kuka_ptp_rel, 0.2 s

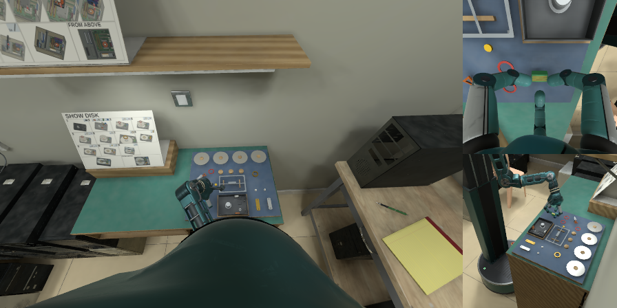R joints -39 3 96 -34 -79 -120, 393 178 920, 0 0 -100, -94 35 0, 26, tips 0 -24 136, 19 11 137, -16 9 135. Torso joints 845. Base. Head 7 54. Camera 103 9 1730, 58 7 -81, 12 -99 0

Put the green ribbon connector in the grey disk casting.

PTP_REL {A1 7.76, A2 -3.76, A3 4.35, A4 2.95, A5 3.61, A6 -6.94}
GRIP(22.5)
